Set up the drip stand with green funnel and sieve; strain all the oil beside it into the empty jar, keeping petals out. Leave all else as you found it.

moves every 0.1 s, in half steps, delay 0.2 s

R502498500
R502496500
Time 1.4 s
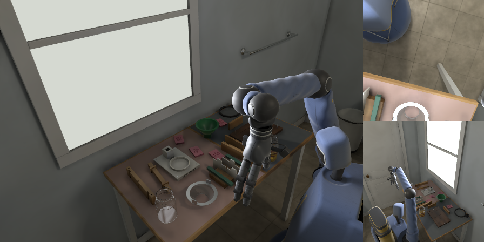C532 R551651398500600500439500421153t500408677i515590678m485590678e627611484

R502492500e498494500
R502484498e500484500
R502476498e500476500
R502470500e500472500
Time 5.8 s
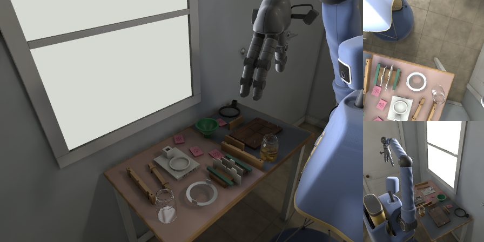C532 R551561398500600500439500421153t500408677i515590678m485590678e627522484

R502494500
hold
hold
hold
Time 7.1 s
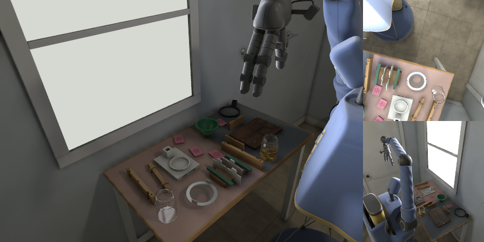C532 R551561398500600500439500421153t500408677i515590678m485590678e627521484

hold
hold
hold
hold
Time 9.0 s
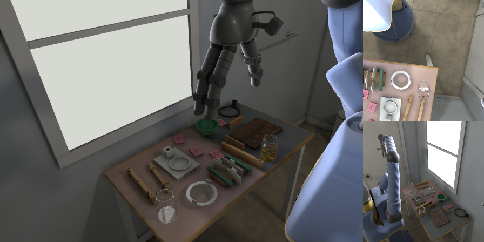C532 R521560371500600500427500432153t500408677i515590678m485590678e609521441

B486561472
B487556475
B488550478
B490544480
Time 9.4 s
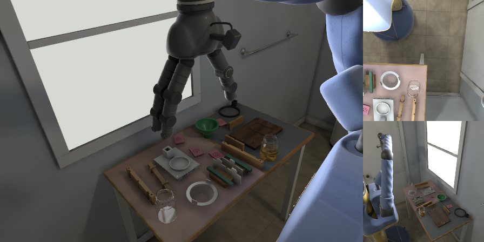C532 R503561357500600500421500438153t500408677i515590678m485590678e597521421

B492536484
B494528488
B495519492
B497509496
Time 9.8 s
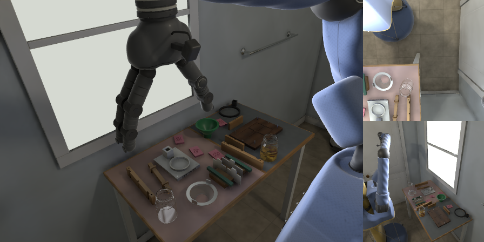C532 R490561350500600501418500443153t500408677i515590678m485590678e589521409

hold
hold
hold
hold
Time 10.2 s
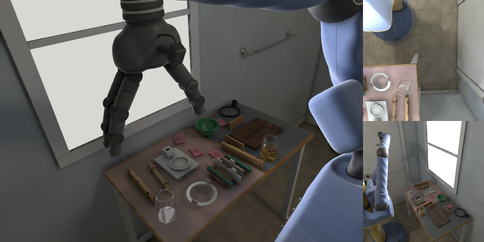C532 R489560349500600500417500444153t500408677i515590678m485590678e588521407

hold
hold
hold
R496502502495510497500t500501500i500499500m500499500
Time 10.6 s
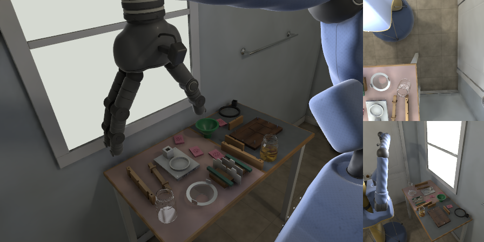C532 R488561348500600501417500444153t500408677i515590678m485590678e588521407

R488506509488524493500t500510500i500490500m500490500
R475512518478540489500t500512500i500488500m500488500
R468518523472552485500t500511499i500489499m500489499
R455524531470562484500t500508499i500490499m500490499
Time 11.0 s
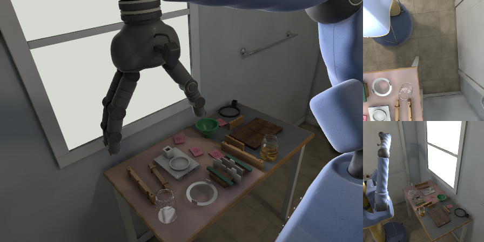C532 R486562350503600494411500454147t500414677i515584679m485584679e585523413

R445530541470568484500t500507500i500489500m500489500
R436536552473570483500t500506500i500488500m500488500
R428542561475572483500t500506500i500488500m500488500
R423550573479570485500t500507500i500488500m500488500
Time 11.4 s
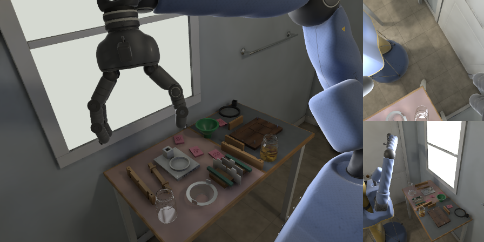C532 R475568357507595470400508500122t500425677i515570678m485570678e581527427

R423556580483568485500t500508500i500488500m500488500
R430560584488564486500t500508500i500488500m500488500
R437564588492560486500t500509500i500488500m500488500
R443568590495556485500t500509500i500488500m500488500
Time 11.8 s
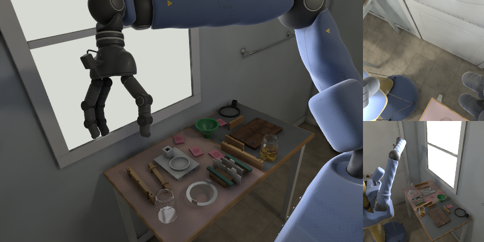C532 R456582376499588453418526552096t500435677i515554678m485554678e579530437

R448572590498554485500t500510500i500488500m500488500
R454574591499552486500t500510500i500490500m500490500
R463576592501550487500t500510500i500495500m500495500
R469578594504548486500t500512500i500497500m500497500
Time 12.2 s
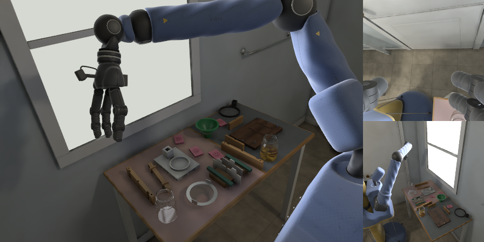C532 R445595394491587452445536575074t500445677i515541678m485541678e577533442

R476580593505546484500t500512500
R481582594506546483500t500502500i500497500m500497500
R488582593508544484500t500507499i500492499m500492499e489514519
R495584593509542482500t500502500i500499500m500499500e490516524
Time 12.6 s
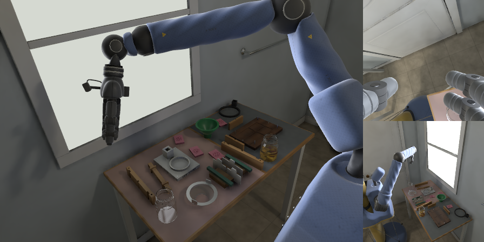C532 R439613415486589456480541589056t500459677i515537678m485537678e575536446

R501584594509542482500t500509498i500496499m500496499e487518522
R508584591511542481500t500501500i500504500m500504500e486518519
R516584589512542479500e484520518
R523582589512540479500e482522517
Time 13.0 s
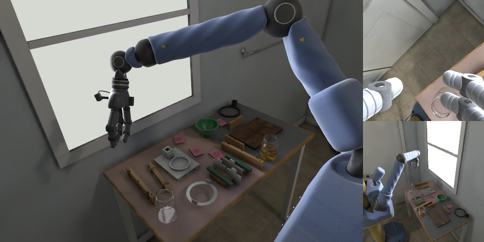C532 R438632436486593465515537591047t500464676i515533678m485533678e573540452

R528584589514538481500e479528520
R533584588515538479500e477528519
R540582585515540476500e472534523
R545580581515538476500e470538526
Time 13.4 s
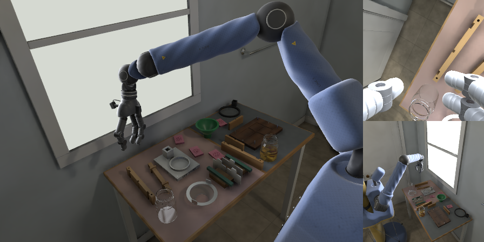C532 R443651456492596475547526584052t500462676i515537678m485537678e569546458

R548580576515536476500e466544526
R542584565512534477500e461556533
R531590549506528478500e455566536
R519594535500522481500e454578545
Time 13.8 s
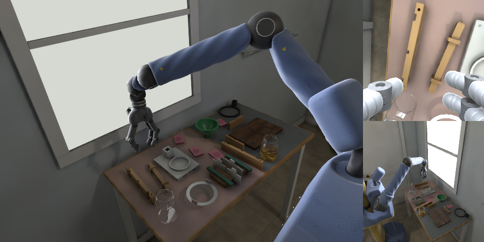C532 R452670474503599484573509568052t500462676i515537678m485537678e564555466

R506590520495520485500
R502576508494514491500
R501554503494508494500
R501526498498504496500
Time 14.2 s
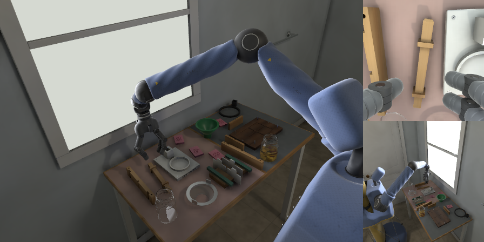C532 R456692482513597479584501554052t500462676i515537678m485537678e557570476

R499506497
hold
hold
hold
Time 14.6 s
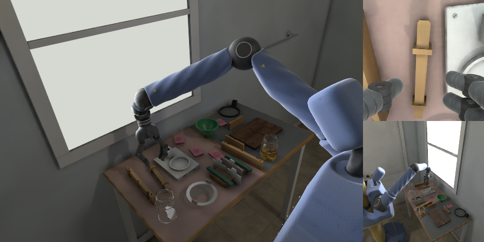C532 R456696482514597478585500552052t500462676i515537678m485537678e555573477

hold
R500496496
hold
hold
hold
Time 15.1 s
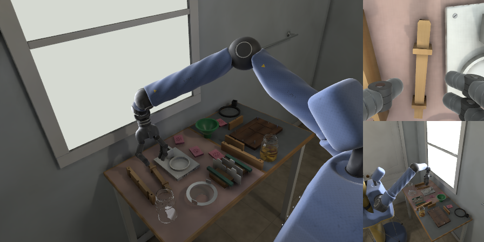C532 R456695481514597478585500552052t500462676i515537678m485537678e555573477

R502514489t500504500i500496500m500496500
R504530481
R507544476t500504500i500496500m500496500
R507550476t500504500i500496500m500496500
R507548481t500504500i500496500m500496500
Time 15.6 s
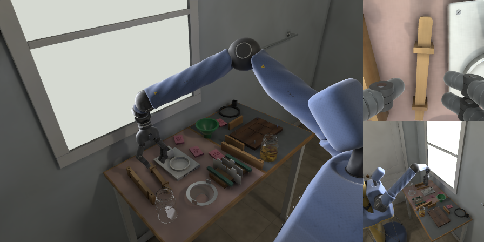C532 R456700479514597478585500552046t500466676i515534678m485534678e554576479

R507540485t500500501i500501500m500501500
R505530491t500504499i500497500m500497500
R504520493t500501500
R503510495t500504499i500497500m500497500
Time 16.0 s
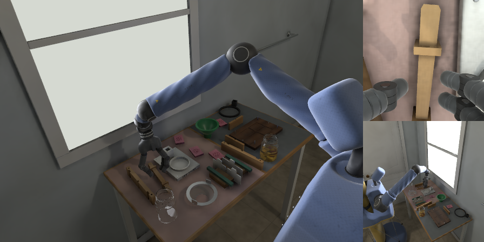C532 R458710476514597478585500552041t500468677i515531678m485531678e553580482

Rt500500501
Rt500503500i500498500m500498500
Rt500499501i500500501m500500501
Rt500504500i500497500m500497500
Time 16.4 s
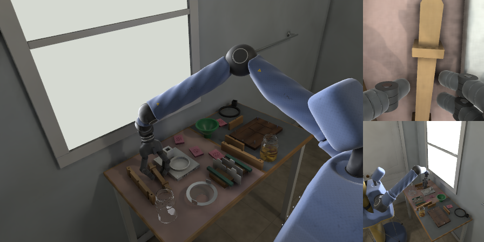C532 R458713475514597478585500552033t500472676i515528678m485528678e553581482

Rt500505500i500496500m500496500
Ri500495500m500495500
Rt500505500i500495500m500495500
Rt500505500i500496500m500496500
Rt500505500i500495500m500495500
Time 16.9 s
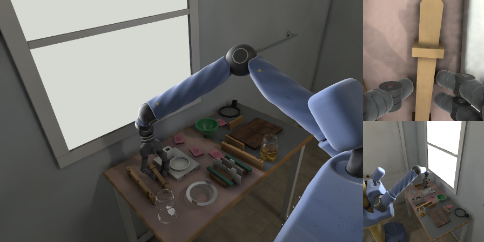C532 R458713475514597478585500552025t500476676i515524678m485524678e553581482

Rt500505500i500495500m500495500
Rt500499500i500501500m500499500
Rt500507497i500495498m500495498
Rt500515494i500489496m500489496
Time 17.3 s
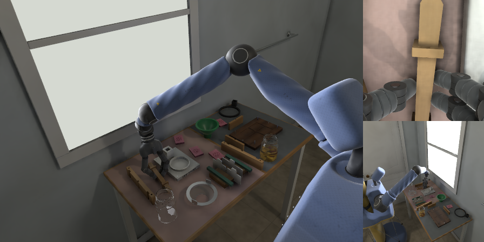C532 R458713475514597478585500552018t500480677i515520678m485520678e553581482

Rt500522490i500484494m500485494
Rt500520491m500485494
Rt500520491i500484494m500484494
hold
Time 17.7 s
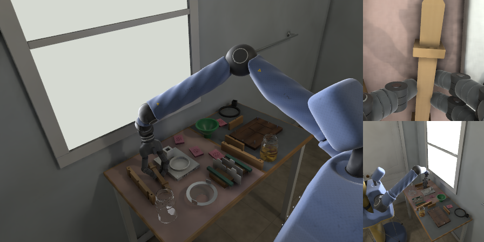C532 R458713475514597478585500552014t500483676i515520678m485519678e553581482

hold
R501470498501502503500
R501440498504500505500
R501406498514498508500
R502386497524498515500
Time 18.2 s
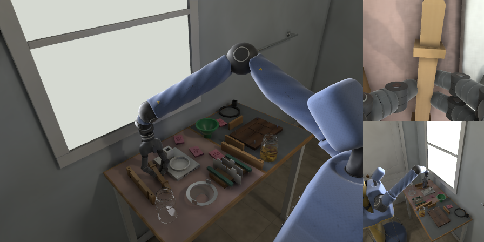C532 R458707475512597479585501552014t500483676i515520678m485519678e556577482

R505380496536496522500
R505388496544494527500
R505402496548494529500
R505414499549494532500
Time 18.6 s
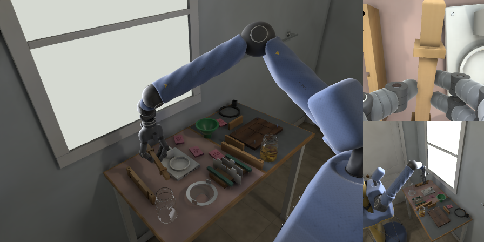C532 R459680476494599509583500555014t500483676i515520678m485519678e568555471

R505424503548494533500
R507432511548494533500
R512446523548494533500e534452444
R515464537548494533500e523476477
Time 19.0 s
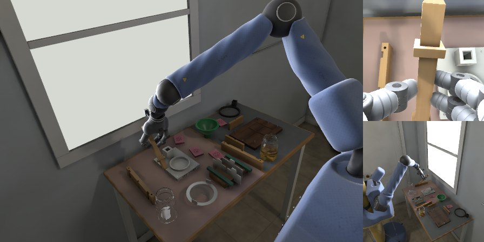C532 R460664479469585542581500559014t500483676i515520678m485519678e580538458

R520482552546494535500e509500512
R522498565545494534500e491510511
R522512565545496534500e463518492
R520522556544496536500e434532481
